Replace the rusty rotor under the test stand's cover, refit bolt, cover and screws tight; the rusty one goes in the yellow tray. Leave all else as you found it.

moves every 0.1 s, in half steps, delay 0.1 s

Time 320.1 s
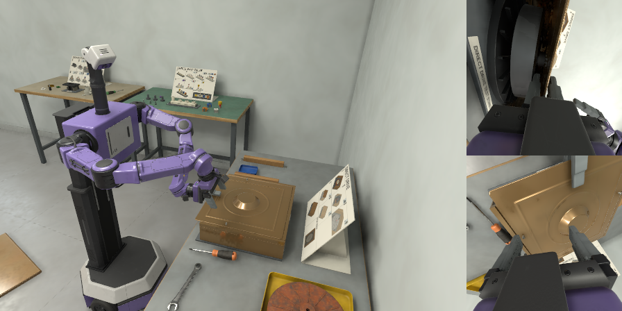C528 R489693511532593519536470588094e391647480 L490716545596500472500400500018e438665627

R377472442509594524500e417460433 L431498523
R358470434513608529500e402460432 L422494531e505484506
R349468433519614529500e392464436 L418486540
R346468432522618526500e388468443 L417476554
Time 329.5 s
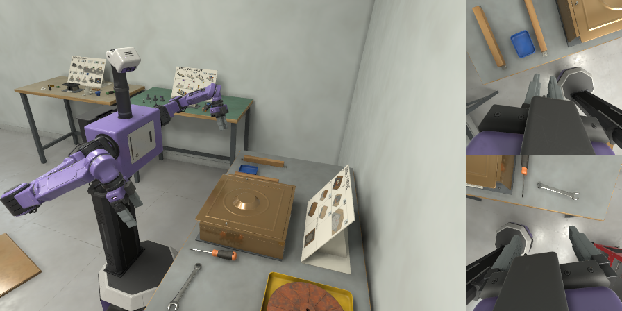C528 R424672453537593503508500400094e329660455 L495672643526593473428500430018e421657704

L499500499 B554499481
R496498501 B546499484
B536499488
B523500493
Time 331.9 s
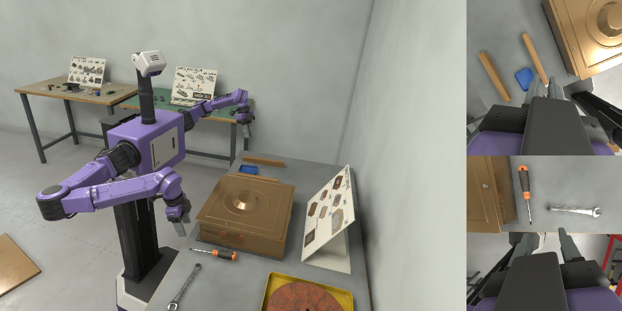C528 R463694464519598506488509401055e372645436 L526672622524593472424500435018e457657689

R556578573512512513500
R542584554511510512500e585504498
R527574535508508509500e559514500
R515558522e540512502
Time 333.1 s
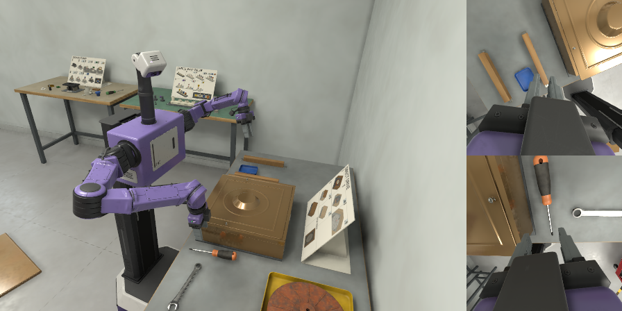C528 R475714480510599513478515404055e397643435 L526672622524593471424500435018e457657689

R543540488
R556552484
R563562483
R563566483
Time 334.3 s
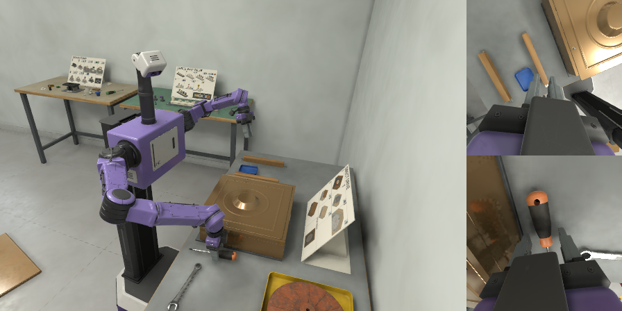C528 R491737476509599514478516404055e414650439 L526672622524593471424500435018e457657689

hold
hold
R500500500500500500460
R500500500500500500460
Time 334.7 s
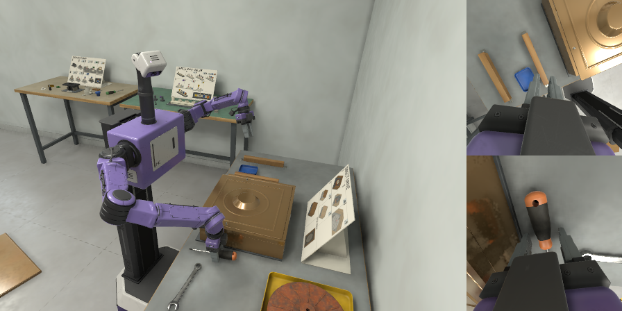C528 R491738476509598515478516404055e414651439 L526672622524593471424500435018e457657689

R500500500500500500460
R500500500500500500490
R500500500500500500490
R500500500500500500490
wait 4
R500486500 L496496487498498504536
R500468500 L494492470497498508500
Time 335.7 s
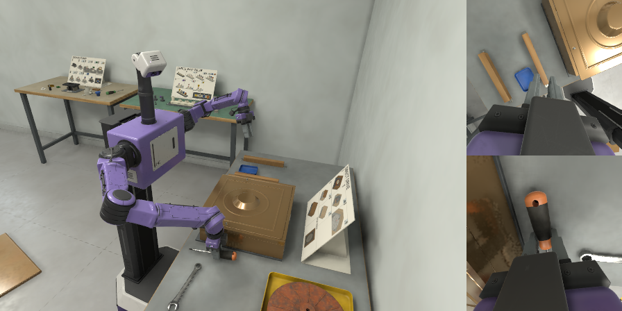C528 R491738476509599515478516404027e414651439 L526672622524593471424500435018e457657689

R500442500e485482495 L488484443495494515500
R500424500 L484476417493492522500
R501412499 L478468390490490531500
R501410499 L473462367487488536500
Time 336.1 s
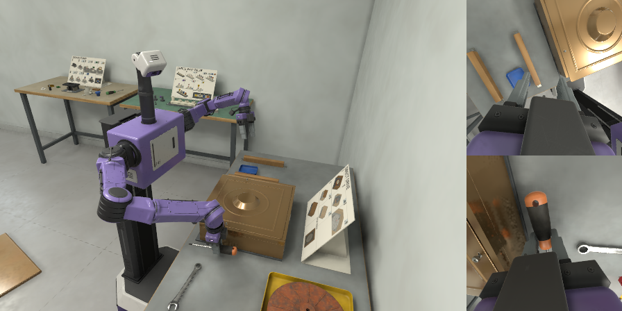C528 R491730476509598515478516404027e412649438 L525669613517594470426492433054e462653687

R500420497 L469460354484486539500
R500434500 L470456349483486540500
R501452507500494497500 L468454347480486540500
R505462514497488494500e497496500 L470454346478486542500
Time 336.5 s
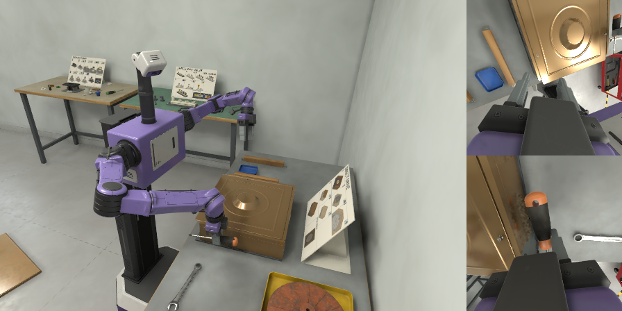C528 R491717476509598515478516404027e410643438 L521663591500593463435472429054e479645679

R512460527495476486500e497496500 L470452346477486540500
R517450542495464480500 L470452346476484539500
R523434558496450471500 L470450346474484537500e563472418
R527424571496442466500 L471450347474484537500
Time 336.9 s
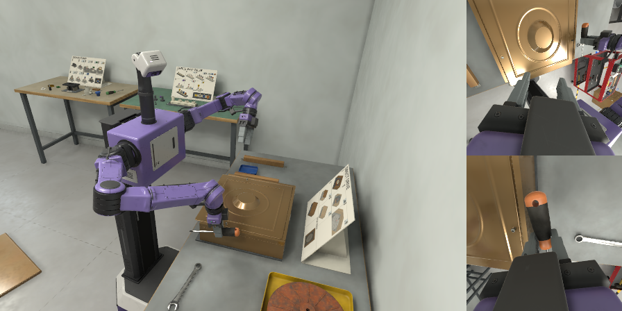C528 R493709481516598514497515401027e409641438 L516655564482585450451449429054e494636664

R531416578497436462500 L475454357474486534500
R530412581500434462500 L479460373476488530500
R530412583503434462500e503502500 L483468402481490523500
R527410586507432461500 L489476429485492516500
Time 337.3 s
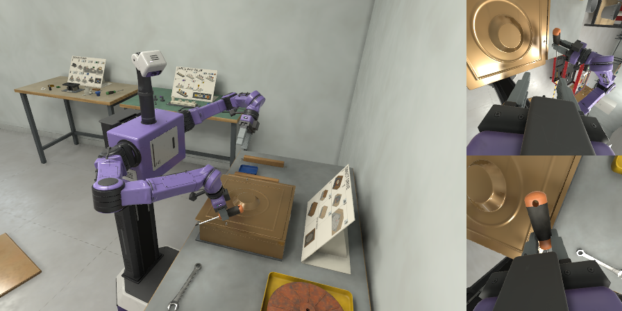C528 R497698492528594520529512405027e410639438 L512649545473576441465435433054e500633654

R526410587512432462500 L495484459
R526408587514432462500
R526410587519434464500
R525410586520436465500 L500498500497500500500
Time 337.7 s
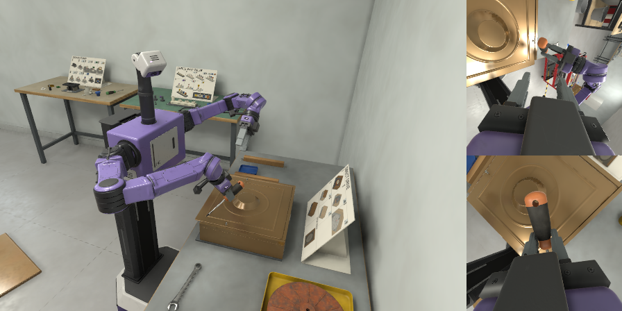C528 R501684506535585538564508423027e411640439 L511647538471571436470430435054e503632649

R521416582521440470500e534520510 L500500500
R517424571520446474500
R513440556516456479500
R508456539513468485500
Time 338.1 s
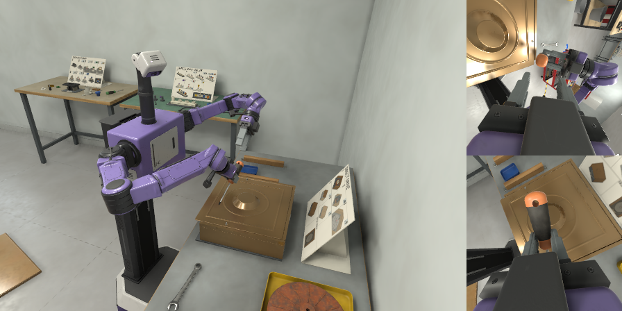C528 R504671518533575558586503448027e416642440 L511647538471571436470429436054e503633649

R505474523
hold
hold
hold
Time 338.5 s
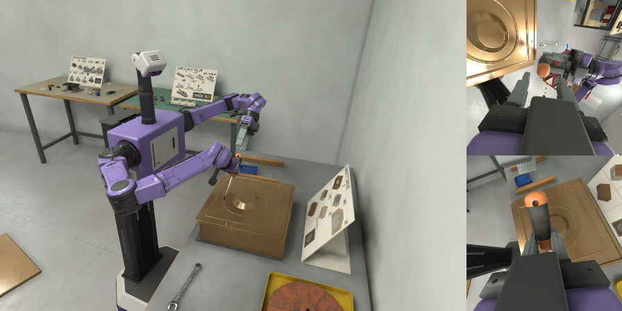C528 R505667522530571564591500458027e420644442 L511647538471571436470429436054e503633649

R499500501
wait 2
L499502496
L496508493
L494518484
L490528477
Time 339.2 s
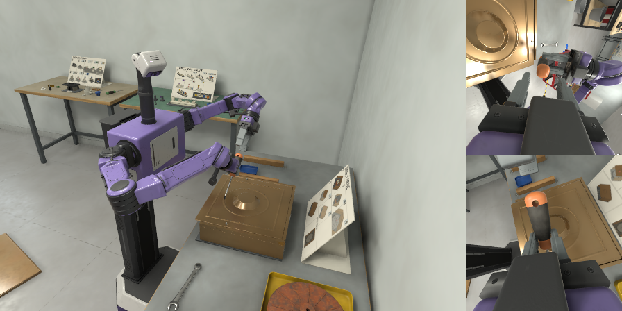C528 R505667522530570564591500458027e420644442 L511647537471571436470429436054e503633649

L487536468e511512482
L485542463e514516477
L483546458
L483548458
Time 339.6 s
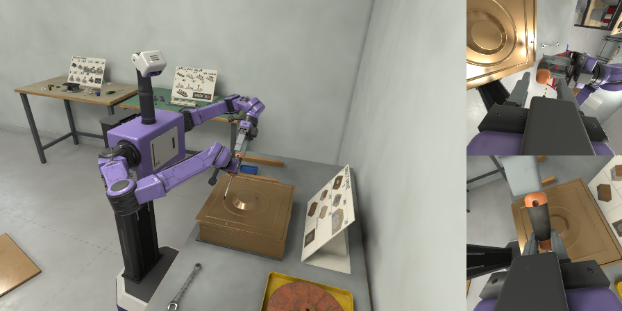C528 R505667522530570564591500458027e420644442 L510652533470571436470429436054e504634647

L485544463
L486540467
L490530474
L491522481
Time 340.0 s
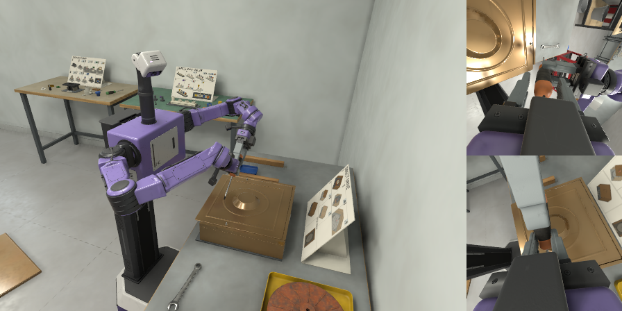C528 R505667522530570564591500458027e420644442 L507659527470571436470429436054e506636643

L495512488
hold
hold
L500502500500500500460
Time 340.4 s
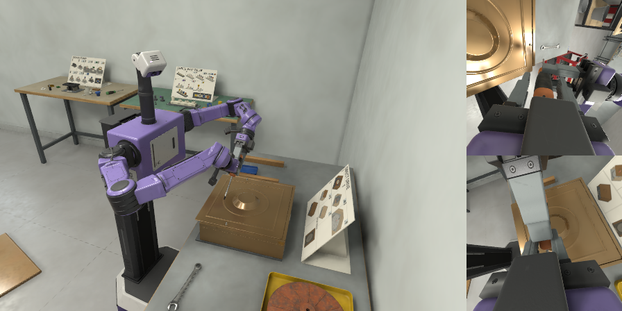C528 R505667522530570564591500458027e420644442 L506662524470571436470429436054e507636641

L500500500500500500460
L500500500500500500463
hold
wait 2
R500500500500500500533
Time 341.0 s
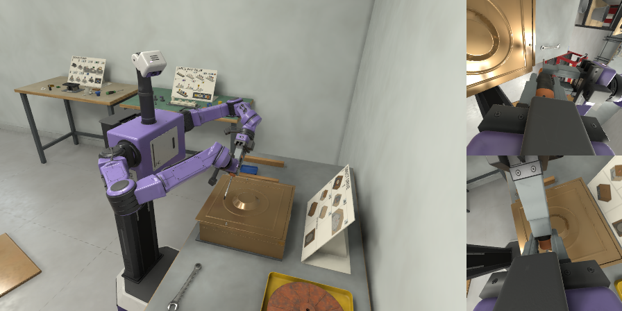C528 R505667522530570564591500458027e420644442 L506662524471571436470429436030e507636641

hold
hold
hold
R497494494
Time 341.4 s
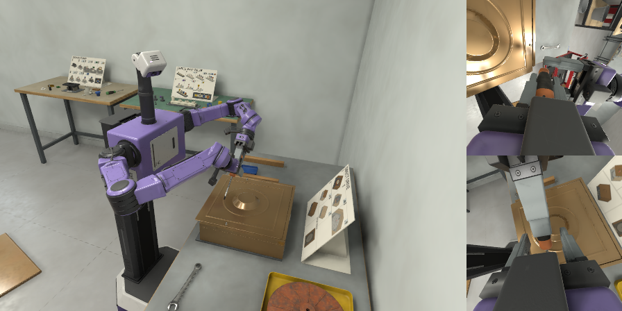C528 R505667522530570564591500458060e420644442 L506662524471571436470429436030e507636641

R492482486
R484464468
R475446452
R473438444
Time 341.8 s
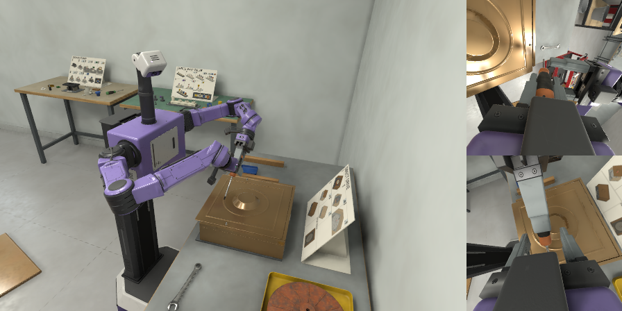C528 R504662518530570564591500458060e417642440 L507662524470571436470429436030e507636641

R474444448
R476460457500502500534 L501502507503494500500
R476480462499506501500e469498490 L509504522507486499500
R468496456496514504500e451500485 L519508545516472496500
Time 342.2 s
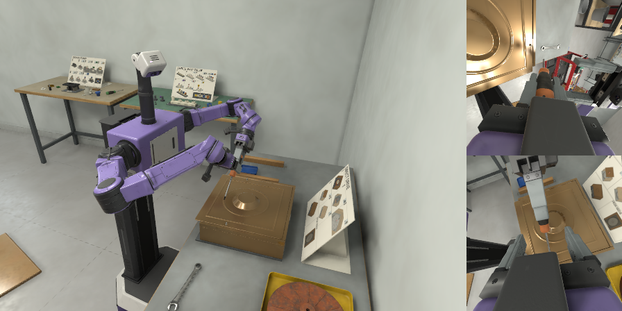C528 R500655511530570564590500457092e412640439 L507662524471571436471430435030e507636641

R452510438491526505500e429504481 L531514575524454494500
R433518415488538508500e396504479 L542520605537436493500
R414526394485548511500e371510480 L549524634547418495500e454470577
R403530380485554514500 L556526652552408501500
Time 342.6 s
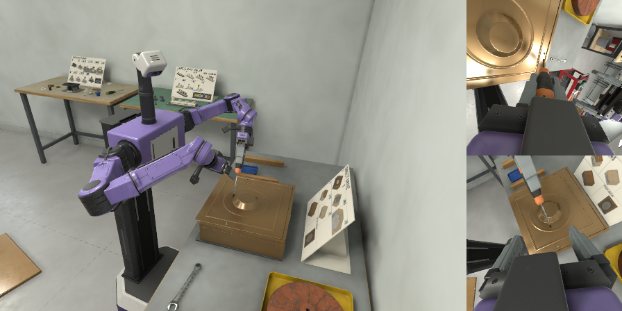C528 R493657501537574556583501444094e402640436 L512665536489580442488441420030e503633649

R397532372485556516500 L559526665556400505500
R395534371485558516500 L558526670556398514500
R394534369486558518500 L554524668556396519500e466482537
R391534369488558519500 L544524652550402525500
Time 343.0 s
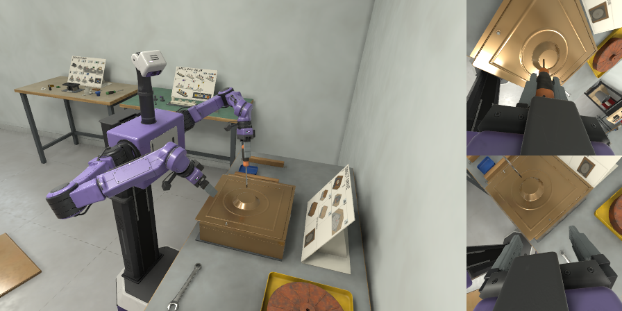C528 R477662481546581537562501422094e379643435 L520669562510594468535467413030e495628659

R390534368489558521500 L534522629544410527500
R390534368491560522500 L524518597536424524500
R388534366492560524500 L516512564527442521500
R392532374493556522500e413524544 L507508537519462515500
